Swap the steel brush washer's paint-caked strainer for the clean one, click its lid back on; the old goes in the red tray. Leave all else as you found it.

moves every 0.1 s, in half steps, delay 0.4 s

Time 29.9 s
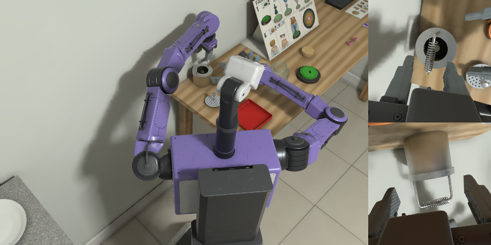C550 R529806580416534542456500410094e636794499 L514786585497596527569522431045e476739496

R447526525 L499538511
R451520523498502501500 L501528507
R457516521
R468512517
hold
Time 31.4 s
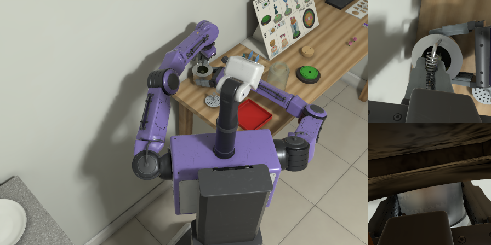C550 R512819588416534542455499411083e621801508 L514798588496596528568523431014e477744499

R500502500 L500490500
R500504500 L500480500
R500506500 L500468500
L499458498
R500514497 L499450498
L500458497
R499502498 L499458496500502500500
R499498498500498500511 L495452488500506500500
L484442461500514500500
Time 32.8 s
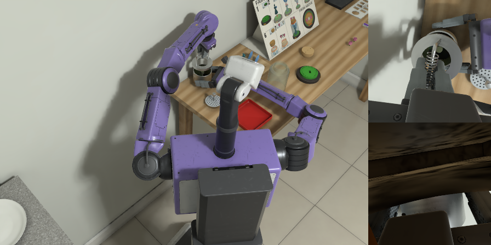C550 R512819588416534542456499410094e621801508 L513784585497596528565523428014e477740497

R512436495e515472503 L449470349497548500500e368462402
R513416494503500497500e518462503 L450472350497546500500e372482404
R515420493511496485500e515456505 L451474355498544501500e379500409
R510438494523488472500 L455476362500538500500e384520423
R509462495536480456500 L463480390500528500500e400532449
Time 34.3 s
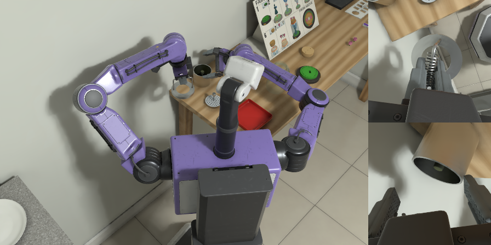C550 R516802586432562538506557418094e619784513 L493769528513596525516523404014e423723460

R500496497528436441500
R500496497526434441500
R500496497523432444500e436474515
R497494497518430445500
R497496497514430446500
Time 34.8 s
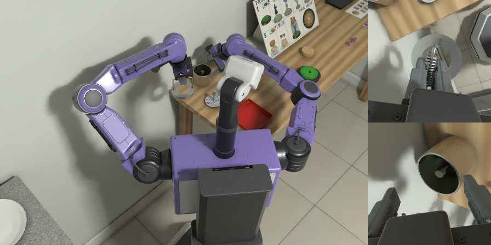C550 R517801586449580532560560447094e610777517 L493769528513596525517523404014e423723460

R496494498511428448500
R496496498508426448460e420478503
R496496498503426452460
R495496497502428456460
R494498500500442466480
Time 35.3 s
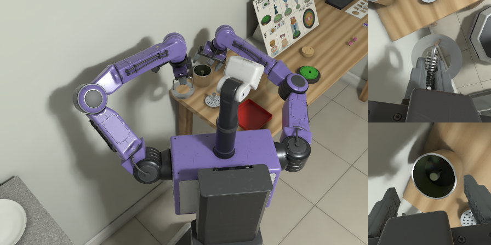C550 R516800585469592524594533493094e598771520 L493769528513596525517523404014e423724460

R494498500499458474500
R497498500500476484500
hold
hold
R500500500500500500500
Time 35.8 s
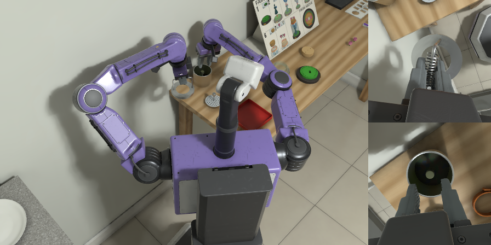C550 R515799585488598516591504540034e582766520 L493769528513596525517523404014e423723460

hold
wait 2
R500512500
R498526504
R498546507e503528503
R496556511500502500500e497536503
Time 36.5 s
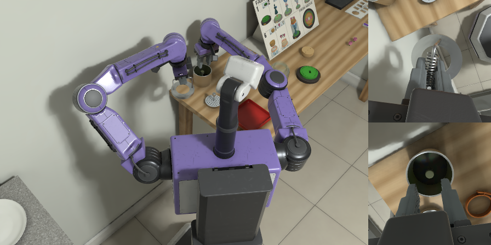C550 R515799585492598515588500547034e577765519 L493769528513596525517523404014e423723460

R495560510e497534503
R497552508
R497544505
R498536504
R498524504
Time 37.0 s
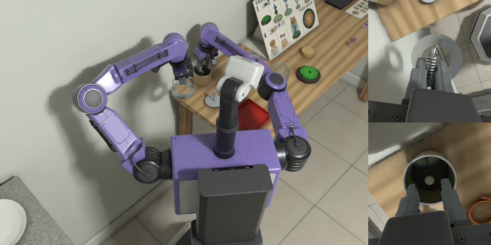C550 R515806586492599515588500547034e577768519 L493769528513596525517523404014e423723460

hold
hold
R500500500500500500466
hold
hold
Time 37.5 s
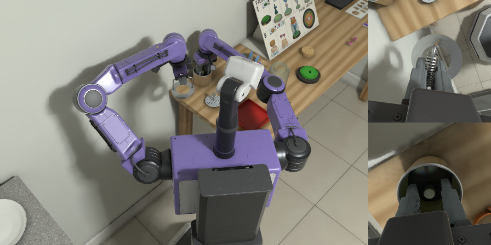C550 R514814587492599515589500546034e577773520 L493769528513596525517523404014e423723460

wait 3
R500482500
R500464500
R500438500
R500424497
R500414497e477462491
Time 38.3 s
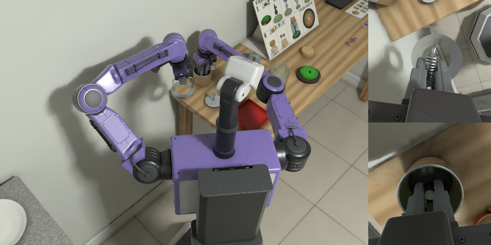C550 R514814587492599515589500546015e576773520 L493769528513596525517523404014e423723460

R506412498500498500500
R532418491499484498500
R567428482499468498500
R609460470497448497500e624506512
R639490456496434498500e658530509
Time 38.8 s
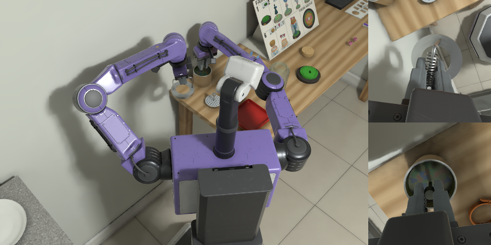C550 R514803587492599515589500546015e574767519 L493769528513596525517523404014e423723460

R649518437495424497500e675550494
R645532417495416497500e672556478
R630536393496412498500e664556461
R614538375496410498500e653558447
R595536359497412500500e636552438 Le501500502
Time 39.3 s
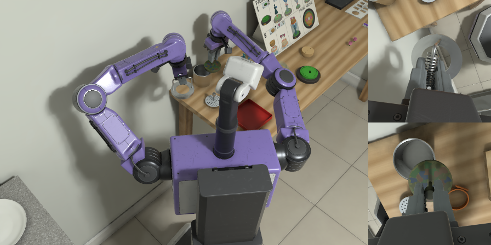C550 R528791584490599513575499566015e588764519 L493769528513596525517523404014e423724460

R578536348498414501500e623542428
R558536344497422503500e608538426
R541532346497430503500e587530430
R528524370497448503500e565522441
R517518403498464501500
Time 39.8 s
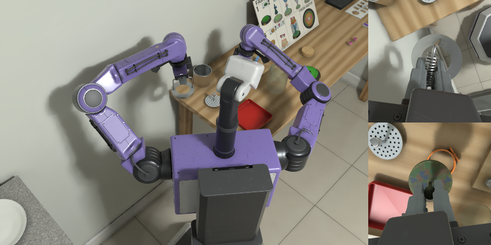C550 R553797564486599504526500597015e621776512 L493769528513596525516523404014e423723460

R510512444
R503506473
hold
hold
hold
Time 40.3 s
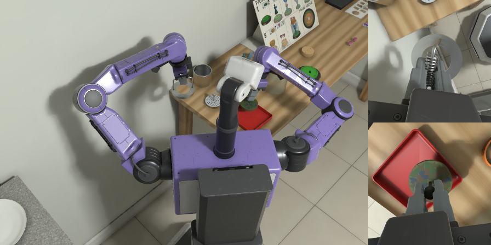C550 R562803536483599498482499598015e639782499 L493769528513596525516523404014e423723460

R499514498
R499530498
R499546498
R500550500
R500546500
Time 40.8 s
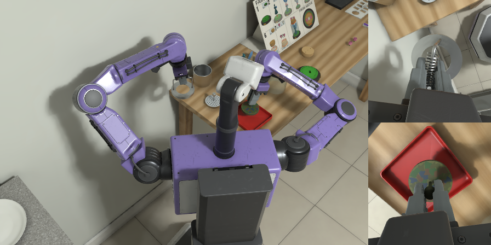C550 R563804533483599496478500598015e640782498 L493769528513596525517523404014e423723460

R500536500500500500530e500526494
R502522499e503516495
Re500512497
hold
R500500500
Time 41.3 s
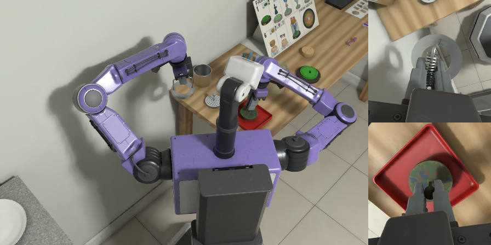C550 R563813533483599496478500598015e641786496 L493769528513596525517523404014e423723460

hold
hold
hold
R500482500
R497462503
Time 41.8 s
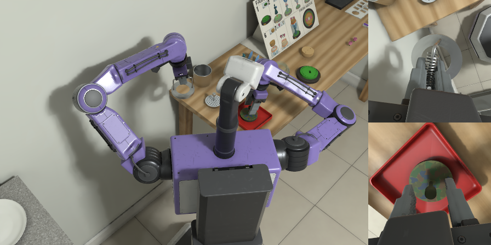C550 R563815533483599496478500598045e641788496 L493769528513596525517523404014e423723460

R479436513501508504500
R453420528501518507500
R416430549500532513500e437474562
R384452568502542517500e417490572
R367480578500548521500e405508571
R365494579500546521500e403512562
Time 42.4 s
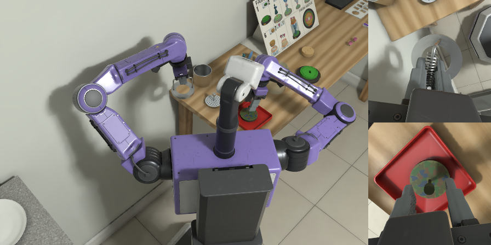C550 R562808534482598497480500598045e640785497 L493769528513596525517523404014e423723460

R390500566499536517500e419514547
R420500548500524513500
R454502526501514507500
hold
hold
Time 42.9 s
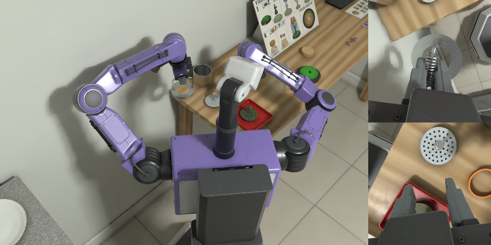C550 R539801547471596503508500600045e625783510 L493769528513596525517523404014e423724460

hold
hold
R497510503
R493524504
R485544505
R478556506e487536500
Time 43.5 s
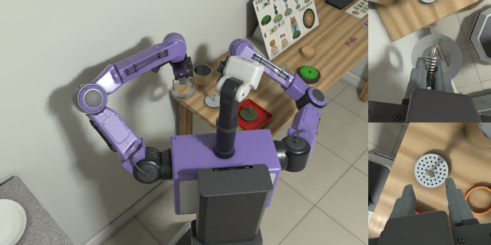C550 R531801552468595505517500599045e616784514 L493769528513596525516523404014e423723460

R478558506e489538499
R480552504e489534499
R487542503e493526498
R489534502e493522498
R493522501
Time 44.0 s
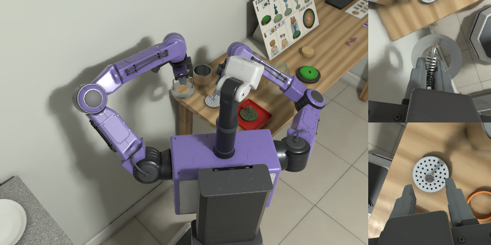C550 R529805552468595505517500599045e616787514 L493769528513596525517523404014e423723460

hold
hold
R500500500502500499460
R502500499502500499460
R500500500500500500462
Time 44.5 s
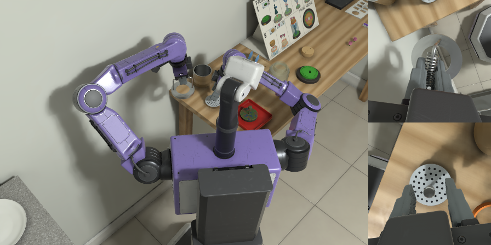C550 R526815553468595505517500599045e613792514 L493769528513596525517523404014e423723460

hold
R500500500
hold
hold
R500484500
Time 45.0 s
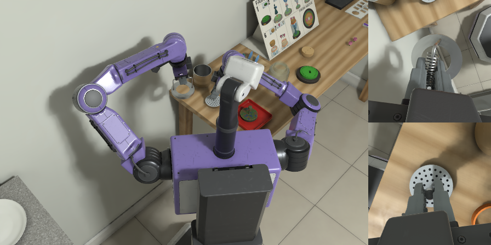C550 R525815553468595506517500599015e613792514 L493769528513596525517523404014e423723460

R500466500500504500500
R498428504502512499500e494454511
R494398511502522499500e480432517
R484372524500534497500e467410520
R473368542499544498500e445402521
R453392567500550500500e419412522
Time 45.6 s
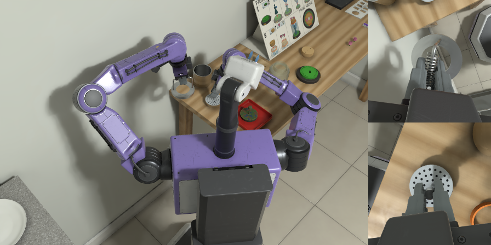C550 R525813553468595506518500598015e613791515 L493769528513596525517523404014e423723460

R435428593501552502500e398432519
R425472609501548502500e386458514
R425504609503542503500e384476510
R441524588504530502500e405492506
R459528559504520502500e439504500
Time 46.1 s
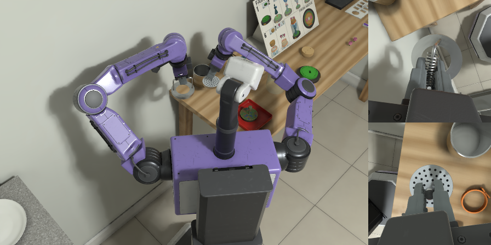C550 R522791559471595512539500592015e605775518 L493769528513596525516523404014e423724460

R478522532
hold
hold
hold
hold
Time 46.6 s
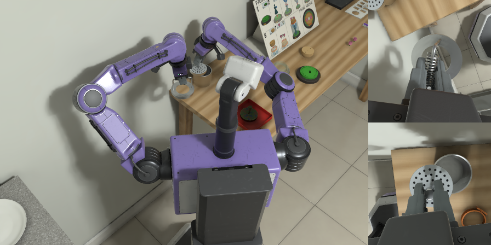C550 R508790579475595520563500578015e585769520 L493769528513596525517523404014e423723460

hold
R507504508
R514508517
R525514529500502500500
R533516535
R533516535
R528514529
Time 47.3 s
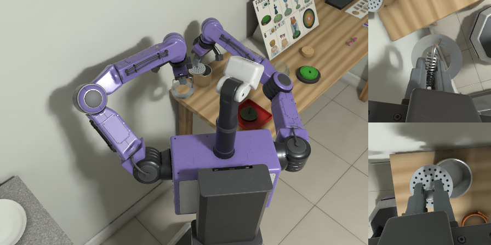C550 R507791580475594521564500577015e583769520 L493769528513596525517523404014e423724460

R517516520
R508518509
R503524503
R500530500e504526502
R500540500e508530501
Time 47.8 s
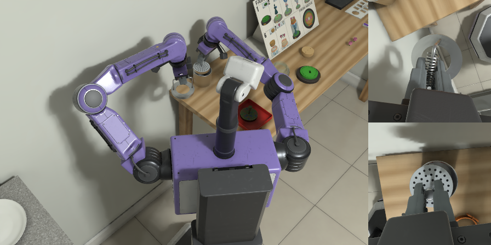C550 R513794586475595521564500577015e584770520 L493769528513596525517523404014e423724460

R500552500e511534501
R500560500e510532502
R502564499e510534502
R502558499
R500548500
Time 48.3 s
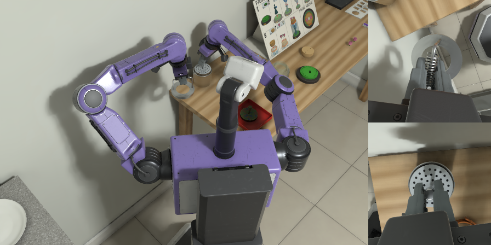C550 R514800587475595521564500577015e585774521 L493769528513596525517523404014e423724460

R499534498
R500524500500500500513
hold
hold
hold
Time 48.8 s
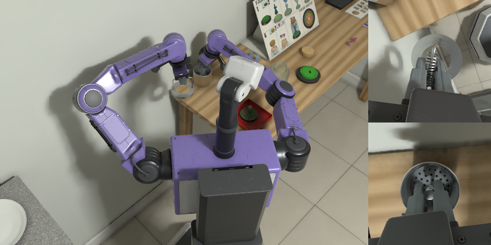C550 R514812587475595521564500577015e587780521 L493769528513596525517523404014e423724460

hold
hold
R499482498 L507506515500498500500
R502460499500498500500 L516512534500492497500
R516428494500492500500e507468502 L532526568503480495500
R541410489499484498505e521464500 L544538597505468490500
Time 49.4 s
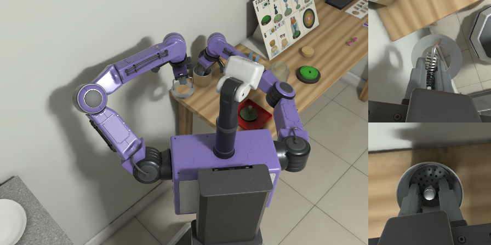C550 R514815588475595521564500577028e588782521 L493769528513596525517523404014e423724460

R581416478499468498500e563478496 L556548620508458488500
R619438466499454498516e597496490 L564552635510450484500
R648466457499442498500e625514479 L566554641510446481500
R659484452499436498511e625524471 L568556642511446480500
R659492452500438500500e622522464 L565554639510450481500
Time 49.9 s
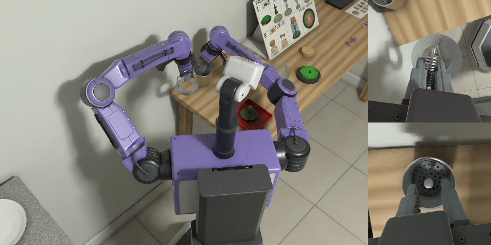C550 R517804586475595520560500580033e589778521 L498774539513595527528523407014e428722465

R649494453498442501500e607522458 L558550632510456481500
R622496461498456501500 L547540607508466485500
R589498471498470501500 L534528576506478489500
R551500482 L518516542505488493500
hold
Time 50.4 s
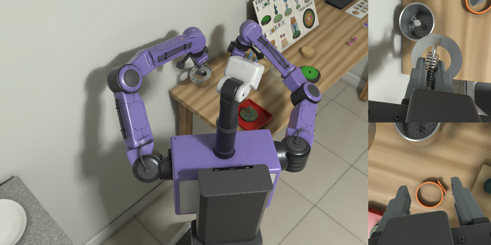C550 R546797578469595509525499597060e611779517 L511785567512592537561522424014e447725482

L502500506502498499500
hold
hold
hold
hold
